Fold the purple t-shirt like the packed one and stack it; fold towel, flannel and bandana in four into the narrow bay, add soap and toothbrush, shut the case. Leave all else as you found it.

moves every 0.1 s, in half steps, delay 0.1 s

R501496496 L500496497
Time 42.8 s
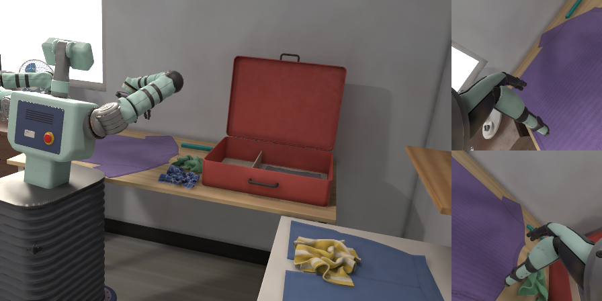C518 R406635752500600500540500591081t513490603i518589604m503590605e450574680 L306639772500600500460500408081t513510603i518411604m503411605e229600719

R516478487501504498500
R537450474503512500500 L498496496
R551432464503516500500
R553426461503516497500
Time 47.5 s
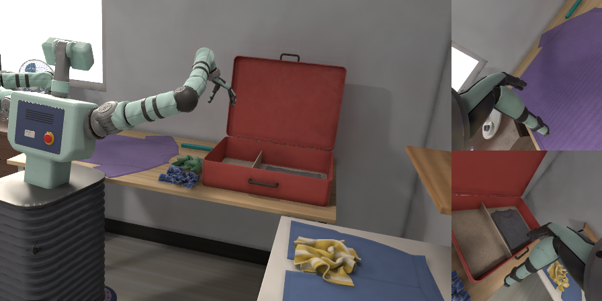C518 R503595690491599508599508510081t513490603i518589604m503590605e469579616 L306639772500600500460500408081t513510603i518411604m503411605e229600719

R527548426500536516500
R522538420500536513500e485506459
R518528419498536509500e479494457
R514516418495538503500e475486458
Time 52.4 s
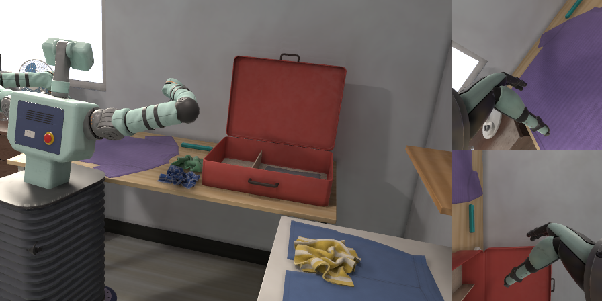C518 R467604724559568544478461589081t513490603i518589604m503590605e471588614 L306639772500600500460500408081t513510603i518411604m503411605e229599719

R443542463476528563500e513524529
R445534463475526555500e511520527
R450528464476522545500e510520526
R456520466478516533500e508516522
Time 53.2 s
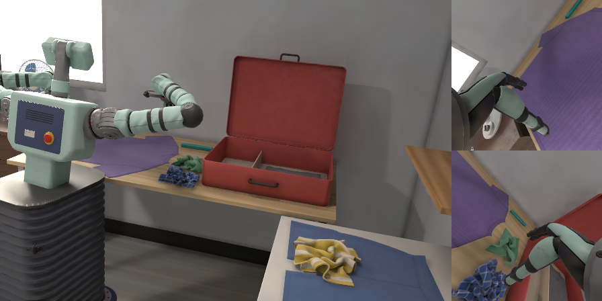C518 R445620709504600504530495595081t513490603i518589604m503590605e474594622 L306638772500600500460500408081t513510603i518411604m503411605e229599719

R494498492e501504508
R498498496499500502500
hold
hold
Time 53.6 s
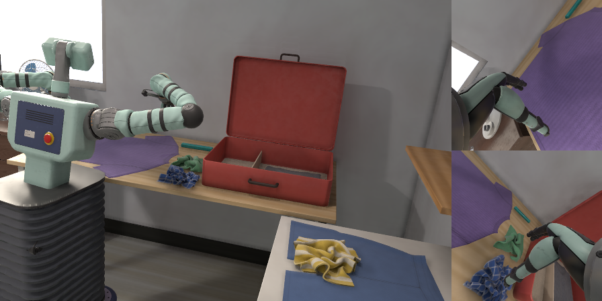C518 R443621707500600500532500595081t513490603i518589604m503590605e475595623 L306639772500600500460500408081t513510603i518411604m503411605e229599719

hold
B496506505
B488518513
B481530521
B475539528
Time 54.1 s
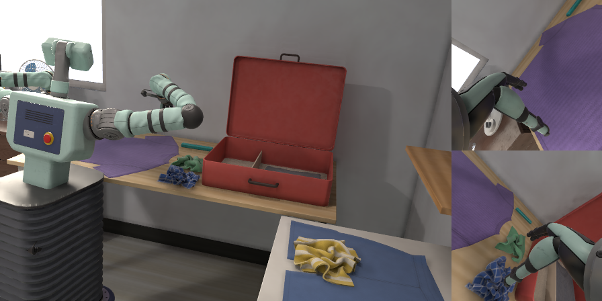C518 R440622708499600500530501595081t513490603i518589604m503590605e471595625 L301638771499600500461499408081t513510603i518411604m503410605e223599716

B471544533
R496496499 B470545533
B473541530
B478533524
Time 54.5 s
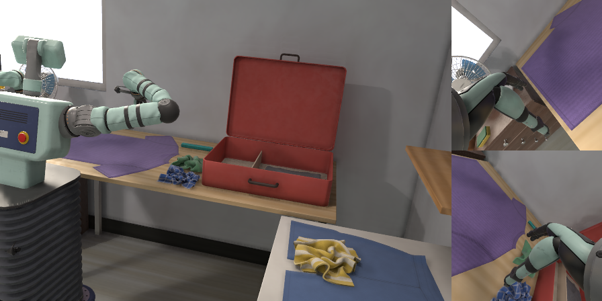C518 R407620713500600500521500598081t513490603i518589604m503590605e449594633 L264639763501600500470500405081t513510603i518411604m503411605e194599701

B486521516
hold
hold
hold
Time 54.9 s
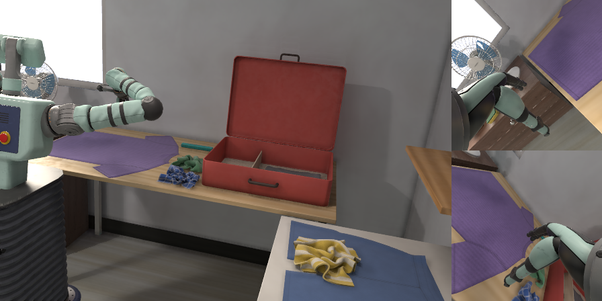C518 R392620714501600500516500599081t513490603i518589604m503590605e438595637 L245639756501600500475500403081t513510603i518411604m503411605e180599692

hold
hold
hold
hold
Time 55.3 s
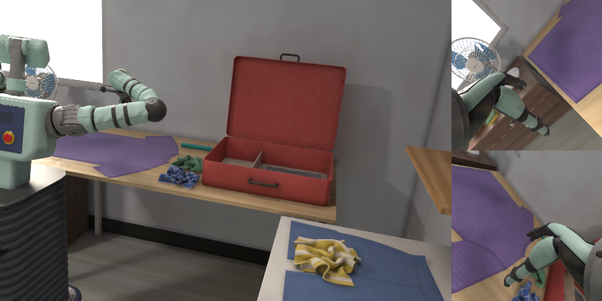C518 R394621715500600500516500599081t513490603i518589604m503590605e438595637 L248639757500600500475500403081t513510603i518411604m503411605e180599691

hold
R504504498m500499500 L504500498500502500500m500501500
R499524494500504500500t500503501i500498501 L516512500500514500500t500497501i500502501
R496546492500510500500t500511503i500493502m500496501 L527524502500528500500t500489503i500507502m500504501
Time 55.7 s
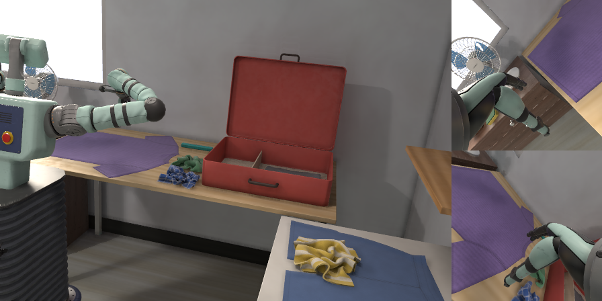C518 R393621715500600500516500599081t513490603i518589604m503590605e438595637 L247639757500600500475500403081t513510603i518411604m503411605e180600692

R495556491500512500500t500504501i500496501m500495500 L533528501500534500500t500496501i500504501m500505500
R495556491500512500500t500505500i500495500 L534530502500534500500t500497501i500503501m500502500
R496556492500512500500i500497499m500496499 L537530502500534500500t500490502i500507502m500504500
R496558492500512500500t500503500i500496500m500495500 L537530502501534498500t500498500i500504500m500503500
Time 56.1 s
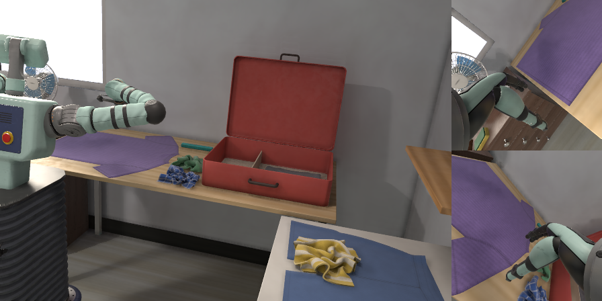C518 R393633713500600500524500597075t513496605i518583606m503585605e438597636 L254645758500600499453499412076t513504605i518416606m504415605e182610697

R496558489500510500500t500503500i500496500m500495500 L537530502501534498500t500499499i500501499m500504500
R496556489500510500500t500504500m500498500e504548511 L536530501500534500500t500500498i500500498m500504499
R494554492500510500500t500514501i500491501m500496500e502608523 L533528501500532500500t500501499i500503498m500504500
R494550495500510500500t500502500i500496500m500495500e480700530 L532526503501530498500t500498499m500505500
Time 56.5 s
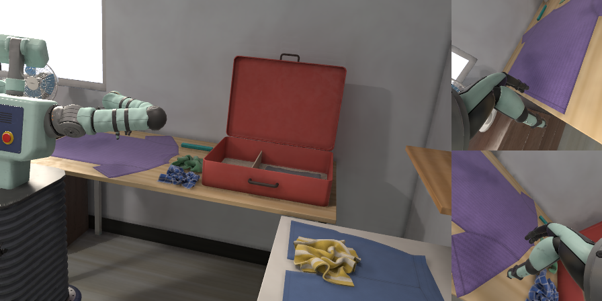C518 R392647712500600499532501595066t513500605i518578605m504580605e439605638 L263653759500600499431499427068t513500605i518421607m504419605e186622703

R498546493500510500500t500502499i500496499m500495500e432764532 L529524503501526498500t500496500i500501499m500505500
R501540493501510498500t500500499i500499499m500495500e368770534 L524518502500522500500i500503500m500505500
R499536494501508498500t500500499i500499500m500499500e349706528 L521518499500520500500i500501500m500501500
R498538493500506497500t500509500i500493500m500495500e378624506 L514524499503522500500t500492500i500506500m500502500
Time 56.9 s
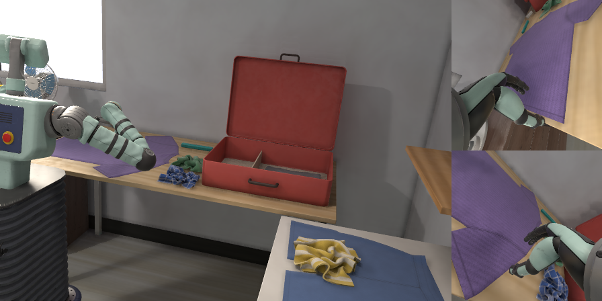C518 R391657711498600500539501592055t513506605i518572605m504575605e425655644 L269659760500600499418499443060t513497605i518425605m504425605e190629707

R495544491t500503500i500497500e413576483 L504536498501528498500t500497500i500503500m500504500
R496548489t500505500i500495500m500495500e433554468 L500544497500534500500t500496500i500504500m500505500
R499550492t500501500i500499500m500499500e448538459 L497550497500534500500t500496500i500505500m500505500
R499550492t500510499i500493500m500497500e467522455 L497550497500534500500m500505500
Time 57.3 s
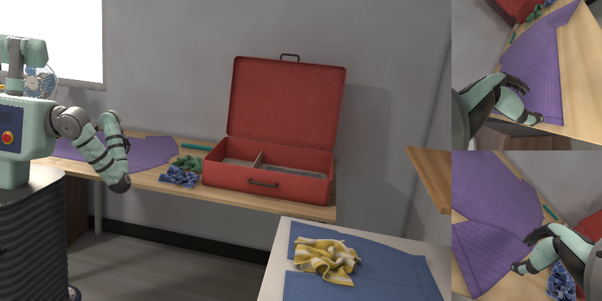C518 R391667709499600500542501591046t513510604i518568605m504570605e403676641 L271667760500600500407500462051t513492605i518429605m504429605e193636708

R499548492t500501500i500499500m500498500 L497548497500534500500t500496500i500505500m500505500
R499538494501500498500t500502500i500498500m500495500 L500538497500528500500t500496500i500505500m500505500
R500518497t500505500i500496500m500498500 L500518497502514501500t500496500m500505500
Rt501516497i500489498m500496499 Lt500499500i500501500m500501500
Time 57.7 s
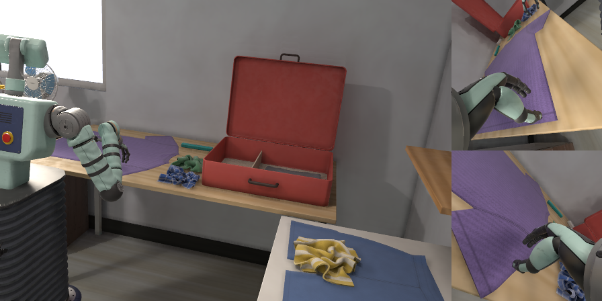C518 R390678708500600500542500591039t513514604i518565605m504567605e399679631 L270678760500600499401500486040t513488605i518435605m504434605e197643707

Rt500501500i500499500m500499500 Lt500492499i500506499m500503499
Rt500495500i500504500m500499500 Lt500499500i500501500m500501500
Rt499491501i500506501 Lt500496500i500503500m500502500
Lt500501500i500498500m500500501
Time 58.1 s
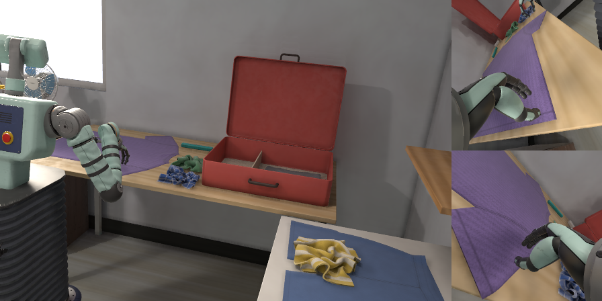C518 R390679708500600500542500591030t513520604i518561605m504564605e399679630 L270678760500600500401500487031t513482604i517440605m504438605e197643707

L500494497t500501500
hold
hold
hold
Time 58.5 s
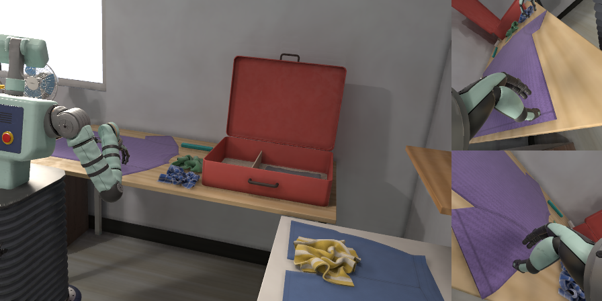C518 R390679708500600500542500591036t513515604i518564605m504564605e399679630 L270678759500600500401500487033t513483604i518438605m504438606e197643707

R498512496 L500512497
R497528497 L500530497
R497534497 L500534497
R497532497 L500532497
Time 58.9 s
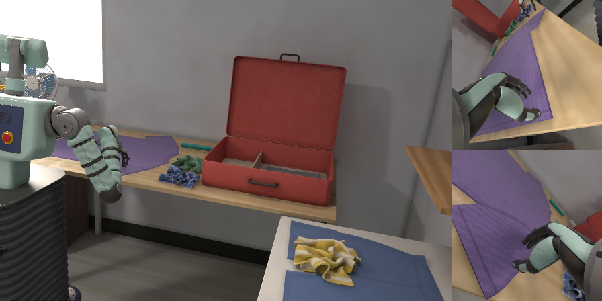C518 R390683708500600500542500591036t513515604i518564605m504564605e399679628 L270683759500600500401500487033t513483604i518438605m504438606e197645706

R497518497 L500520497
hold
R500498497
hold
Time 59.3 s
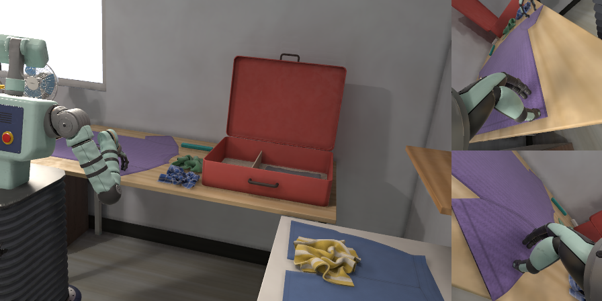C518 R389687708500600500542500591036t513515604i518564605m504564605e399679624 L270687759500600500401500487033t513483604i518438605m504438606e198647705

hold
R501500498 L498498499
hold
R498502499 L501498498
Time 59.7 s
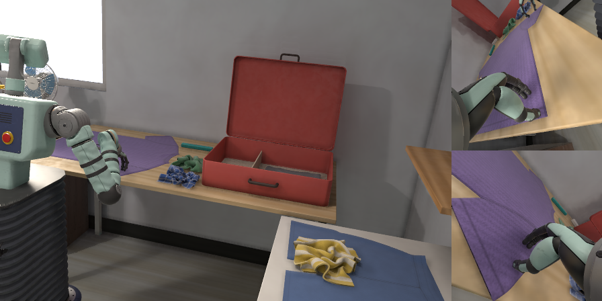C518 R390687708500600500542500591036t513515604i518564605m504564605e399679624 L270687759500600500401500487033t513483604i518438605m504438606e198647705

R498502499 L501500498
R501502498
hold
R500500497
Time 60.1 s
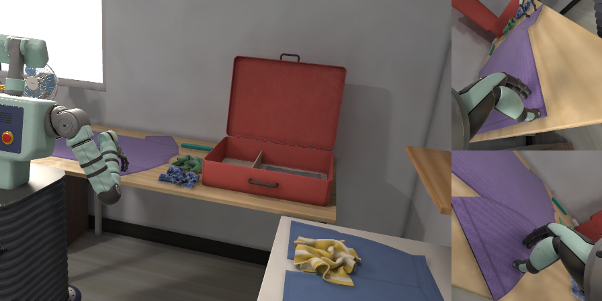C518 R390688708500600500542500591036t513515604i518564605m504564605e399679624 L270687759500600500401500487033t513483604i518438605m504438606e198648705

hold
Rm500499500
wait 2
L500498497
R501502498t500500501 L500500497
L501500498
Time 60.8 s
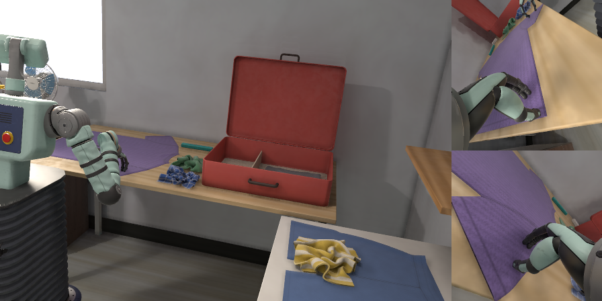C518 R389688708500600500542500591036t513515604i518564605m504564605e399679623 L270687759500600500401500487033t513483604i518438605m504438606e198648705

L501500498
hold
Rt500499500m499499501 L501500498
R500504497 Lm500500499
L500500497
R501502498
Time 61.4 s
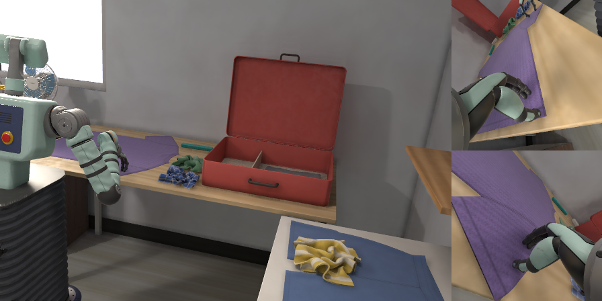C518 R389688708500600500542500591035t512516605i518564605m503564605e399679623 L270688759500600500401500487033t513484604i518438605m504438605e198648705

hold
L501500498m499500500
Li500499500
Rt501499500m500501500 Li501499501
Rm501501500 Lm500500501
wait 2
Rt500501500i500498500m500498500 Lt500498500i500501500m500502500
R500502500t500508499i500495500 L501500498t500494499i500505499
R502502501t501516497i500490499m500495499 L504500498t501487498i499510498m500504499
R502502501t502526493i500484496m500491498 Lt502478494i499515496m501508498
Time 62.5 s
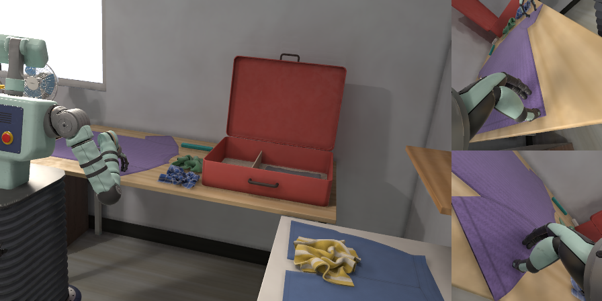C518 R390688708500600500542500591034t513516604i518562605m504563605e399679624 L270688759500600500401500487031t513482604i518440605m503439605e198648705

R502502501t503526490i499482494m500489497 L504500498t503474491i499518494m501510497
R502502501t502519492i499485495m500490498 Lt502480492i500514495m500509497
R502500501t501511496 L504498498i500511496m500507498
R502500501t501510496 L504500498t501488495i500511497m500505499
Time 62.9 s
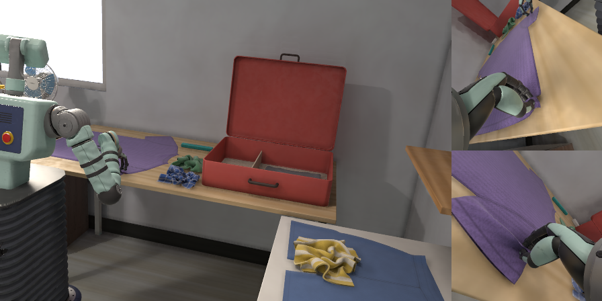C518 R390689709500600500542500591001t514537599i517550602m504552603e399679624 L271688759500600500401500487002t514464600i517452603m504448603e199648705

R503502503t501512495i500489496m500495499 L503500500t501487494i499512496m500505499
R503502503 L503500500t501486494i499512496m500506499
R503502503t501513495i500487496m500495499 L506502499t501484493i499514495m500507499
R502502504t502515493i499486495m500494498 Lt501483492m500507498
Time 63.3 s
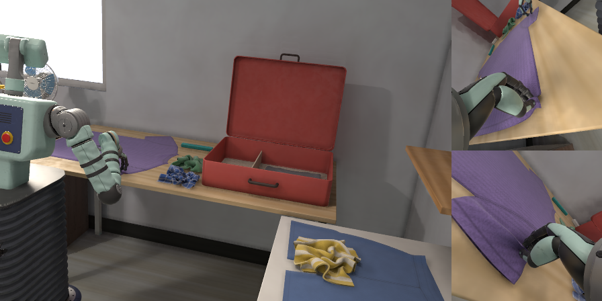C518 R390689709500600500541500591000t514537600i517549603m504550603e400678624 L272688759500600500401500487001t514465601i517452604m503450603e199649706

R502504504t502516493i499485495 L504504501t502481492i500515494
R502504504t502517492i499485494m500493498 L506504499t502480490i499516493m501507497
R505504504 Lt501479490
R505504504t502519491i500484493m501493497 L504504498t501478489m500507497
